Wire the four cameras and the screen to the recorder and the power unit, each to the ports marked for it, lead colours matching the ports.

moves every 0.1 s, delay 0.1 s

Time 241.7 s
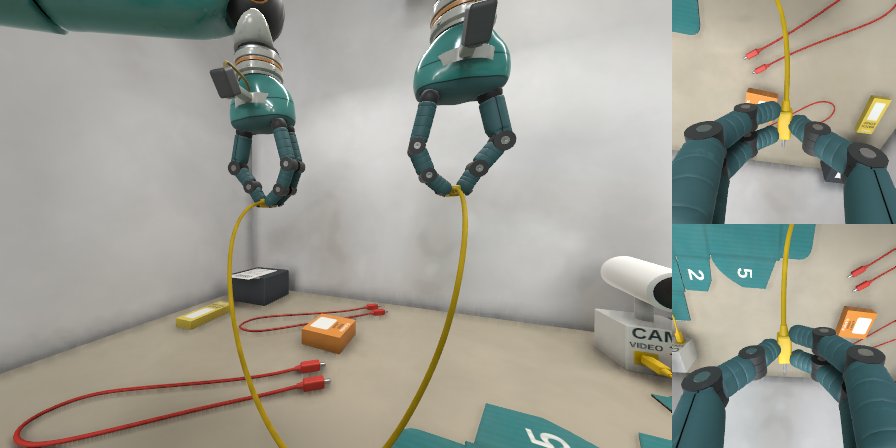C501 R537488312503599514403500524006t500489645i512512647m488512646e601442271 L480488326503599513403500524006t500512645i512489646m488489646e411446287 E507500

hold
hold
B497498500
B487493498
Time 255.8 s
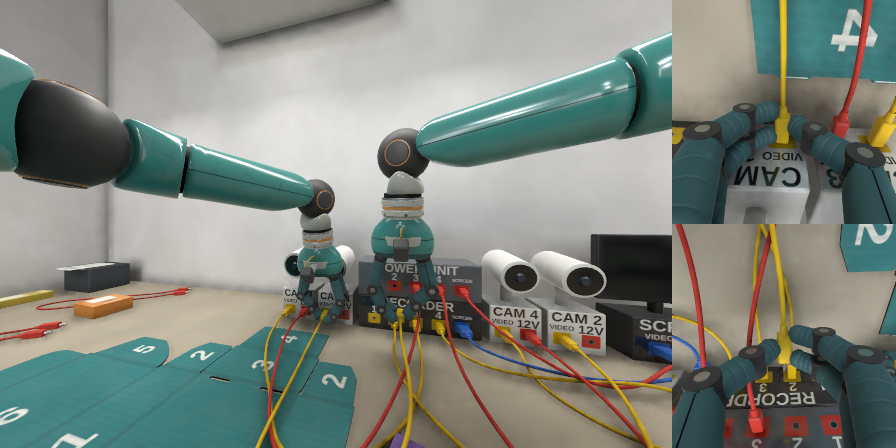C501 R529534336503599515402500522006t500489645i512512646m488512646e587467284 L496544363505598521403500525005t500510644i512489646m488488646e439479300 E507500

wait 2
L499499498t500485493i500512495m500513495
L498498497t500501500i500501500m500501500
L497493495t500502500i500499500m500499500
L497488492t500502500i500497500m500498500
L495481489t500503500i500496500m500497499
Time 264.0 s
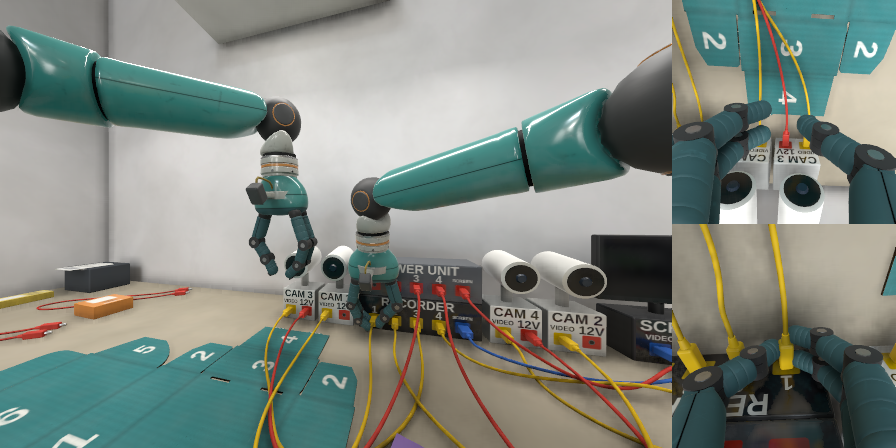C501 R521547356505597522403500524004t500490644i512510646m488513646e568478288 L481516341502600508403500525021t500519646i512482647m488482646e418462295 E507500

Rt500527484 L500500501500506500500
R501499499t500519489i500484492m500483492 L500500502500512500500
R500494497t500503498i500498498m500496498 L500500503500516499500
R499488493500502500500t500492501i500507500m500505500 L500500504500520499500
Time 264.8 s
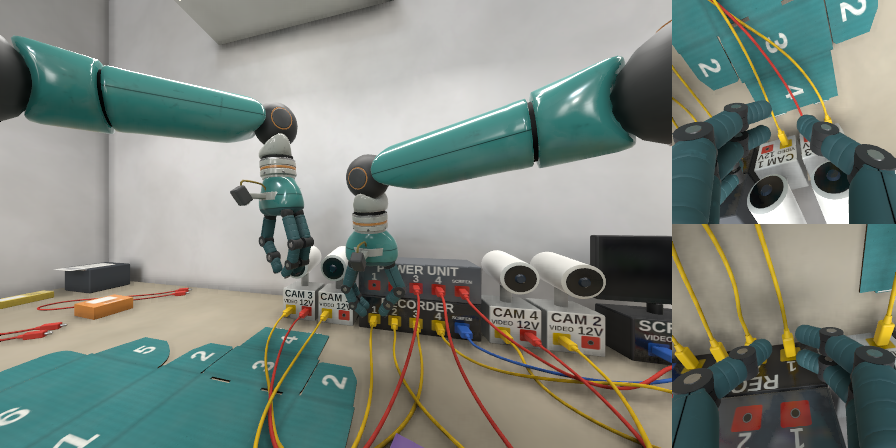C501 R520535349508598519409499542022t500479646i512519647m488519647e570471288 L481516344506600505426501568021t500519646i512482647m488482646e419464295 E507500

R494474485496531503500t500501500 L499500505500521499500
R494477486497531503500 L500499505500522499500
R495481487498531503500 L500500505500522500500
R496483489498531504500 L500500505499522500500e506499501
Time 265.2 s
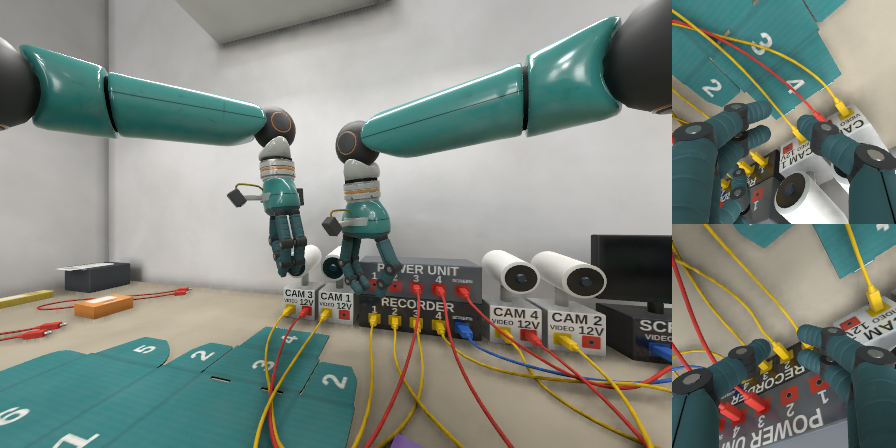C501 R517525343511599511439498579021t500480646i512519647m488519647e568466288 L481516346508600502452502588021t500519646i512482647m488482646e421466296 E507500

R497484491498531504500 L500499505499521500500
R497486491499530504500 L500499504500520499500
R497491492499525503500e502493499 L500500503500518499500
R498493495500518502500 L500500503500513500500
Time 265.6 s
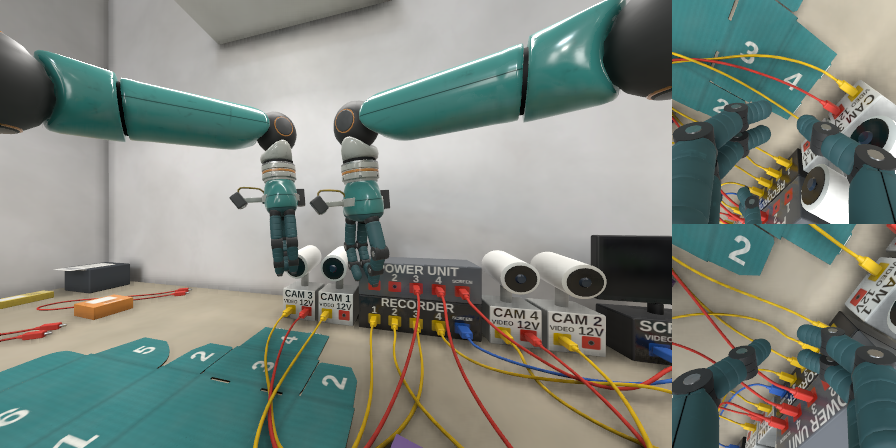C501 R516519339509600504478498598021t500480646i512519647m488519647e568463287 L481516348509600499481503598021t500519646i512482647m488482646e423466297 E507500

R499495498500510502500 L500500502500507500500
R500497499500503501500
hold
R500501500
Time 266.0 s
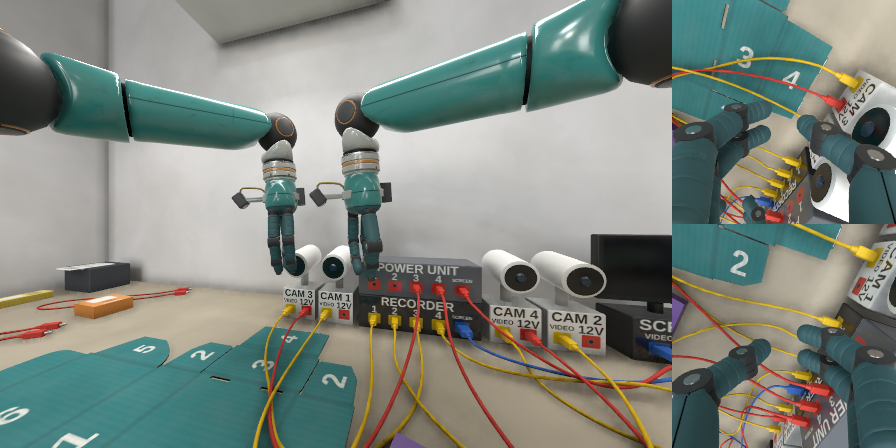C501 R516518338508600504487497599021t500480646i512519647m488519647e568462287 L481516349509600498487503599021t500519646i512482647m488482646e423466297 E507500

hold
hold
B499502501
B495508502
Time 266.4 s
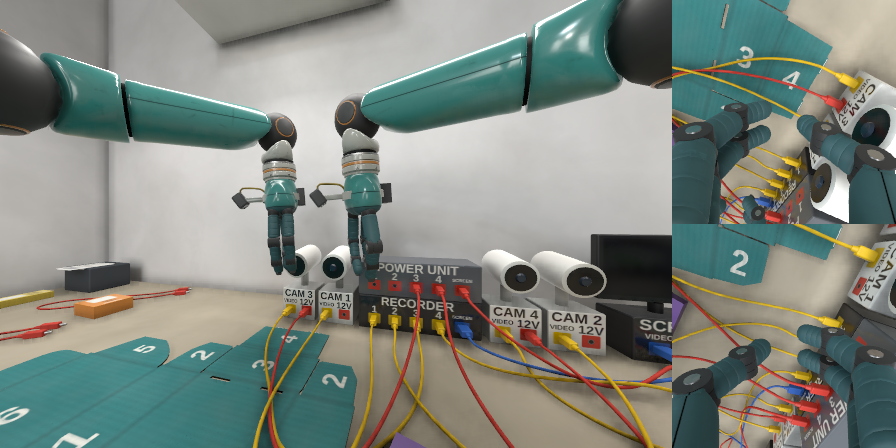C501 R516518338508600504487497599021t500480646i512519647m488519647e568462287 L481516349509600498487503599021t500519646i512482647m488482646e423466297 E507500

B491515504
B487522507
B484528508
B482530509
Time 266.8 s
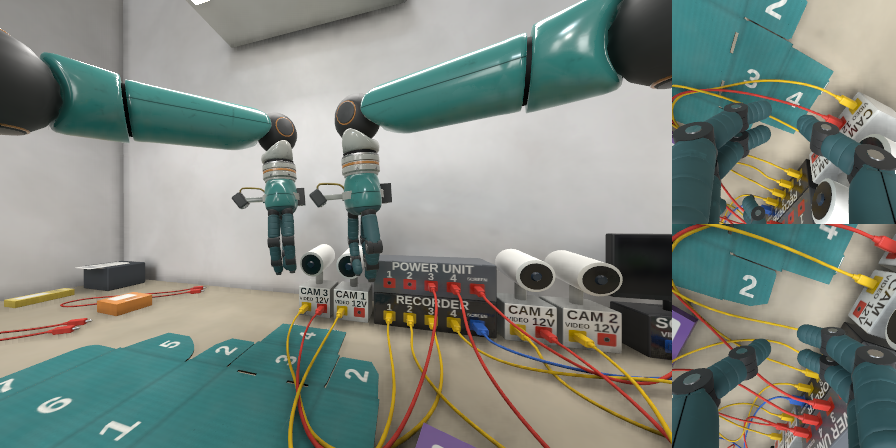C501 R516518338508600504487497599021t500480646i512519647m488519647e570462288 L481516349508600498487503599021t500519646i512482647m488482646e425466298 E507500

B482530509
B484527508
B487522506
B491516505
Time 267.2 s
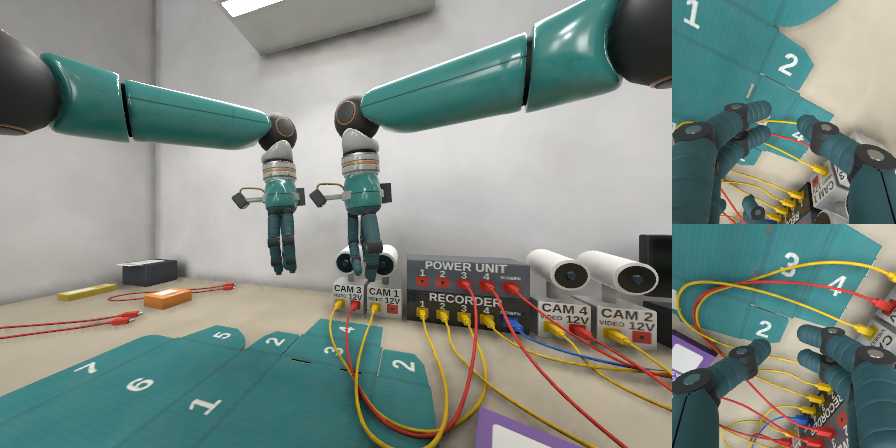C501 R516518338508600504487497599021t500480646i512519647m488519647e569462288 L481516349509600498487503599021t500519646i512482647m488482646e424466297 E507500

B496508503
B499504502
B499509503
B498517505
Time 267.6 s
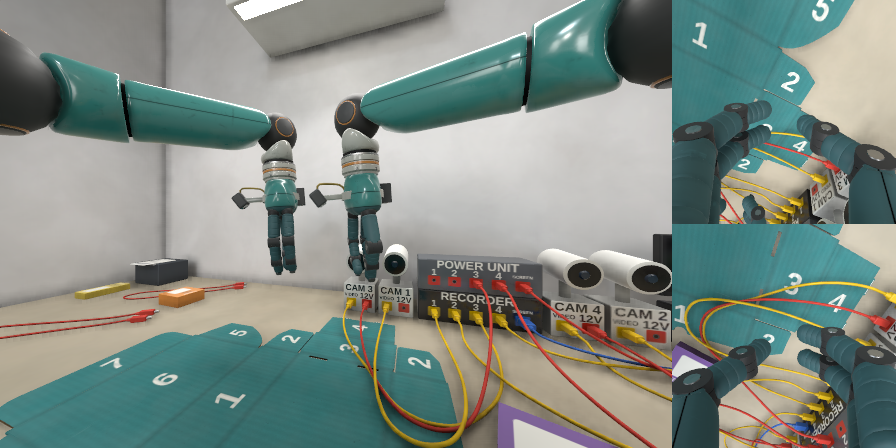C501 R516518338508600504487497599021t500480646i512519647m488519647e568462287 L481516349509600498487503599021t500519646i512482647m488482646e423466297 E507500

B498524508
B497527509
B497526508
B498520506
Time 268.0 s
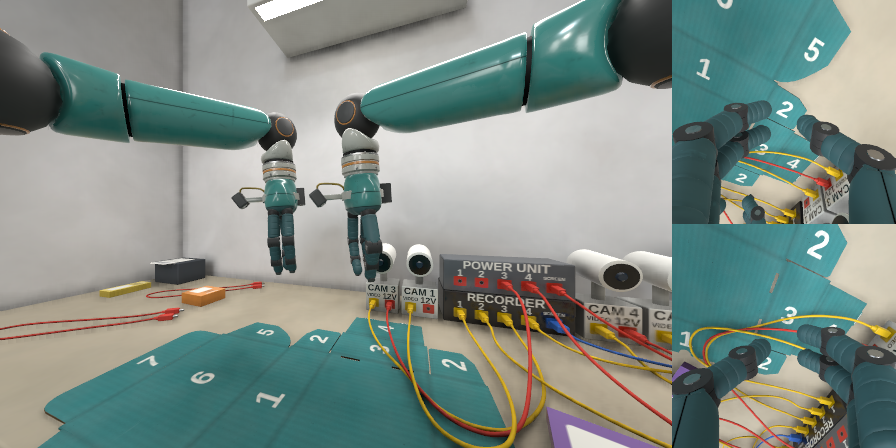C501 R516518338508600504487497599021t500480646i512519647m488519647e569462287 L481516349509600498487503599021t500519646i512482647m488482646e424466297 E507500

B499511504
B500504502
B501504501
B503508503
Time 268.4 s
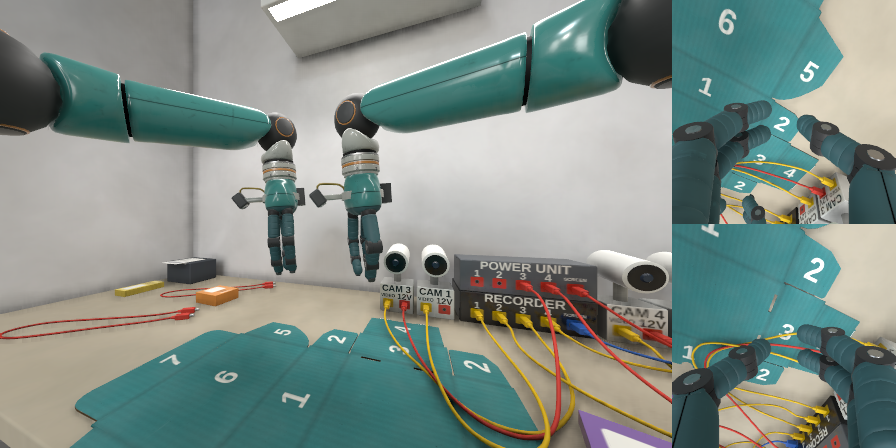C501 R516518338508600504487497599021t500480646i512519647m488519647e568462287 L481516349509600498487503599021t500519646i512482647m488482646e423466297 E507500

B505514505
B506520507
B507525508
B507529510
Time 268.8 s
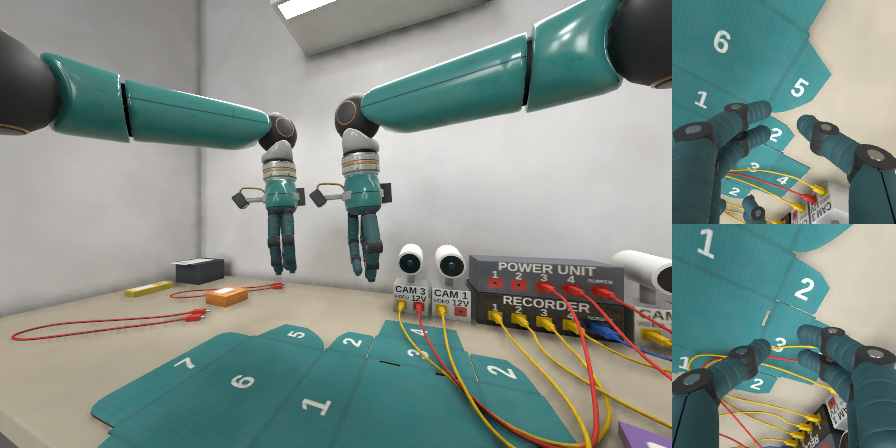C501 R516518338508600504487497599021t500480646i512519647m488519647e570462287 L481516349508600498487503599021t500519646i512482647m488482646e425466297 E507500

B508532511
B509534512
B510535512
B510535512
